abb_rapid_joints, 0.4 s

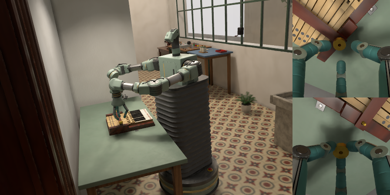R joints 81 56 -79 111 -133 116 -143, 458 -293 124, 0 0 -100, 94 -35 0, 20, tips 0 -18 145, 15 10 145, -16 9 145. L joints 82 4 -76 62 -145 122 154, 586 1 123, -1 0 -100, -77 64 1, 39, tips 0 28 147, 24 -14 147, -24 -14 147. Torso joints 350. Base. Camera 1261 1468 771, -50 -81 -31, -82 56 -12
T_ROB_R: MoveAbsJ [80.7,55.6,-79.3,111.4,-132.9,116.2,-142.9], vmax, fine, tool0;
T_ROB_R: g_MoveTo 20.4;
T_ROB_R: Set_thumb [0.0,-17.9,145.4];
T_ROB_R: Set_index [15.3,9.6,145.5];
T_ROB_R: Set_middle [-16.4,8.8,145.2];
T_ROB_L: MoveAbsJ [82.1,4.3,-76.1,62.4,-145.0,121.6,154.4], vmax, fine, tool0;
T_ROB_L: g_MoveTo 39.4;
T_ROB_L: Set_thumb [0.0,27.6,146.7];
T_ROB_L: Set_index [24.1,-14.1,146.8];
T_ROB_L: Set_middle [-23.8,-14.0,146.6];
Set_torso [350.5];
Set_base [0.0,0.0,0.0];

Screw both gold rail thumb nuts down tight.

T_ROB_R: MoveAbsJ [82.0,47.0,-81.8,103.0,-132.6,113.7,-151.3], vmax, fine, tool0;
T_ROB_R: g_MoveTo 5.4;
T_ROB_R: Set_thumb [0.0,1.8,134.6];
T_ROB_R: Set_index [-9.2,-5.4,129.0];
T_ROB_R: Set_middle [8.7,-4.9,129.3];
T_ROB_L: MoveAbsJ [81.8,4.0,-75.8,62.3,-145.3,120.9,155.2], vmax, fine, tool0;
T_ROB_L: g_MoveTo 39.5;
T_ROB_L: Set_index [24.2,-14.1,146.8];
T_ROB_L: Set_middle [-23.9,-14.1,146.6];
Set_base [0.1,0.1,0.0];
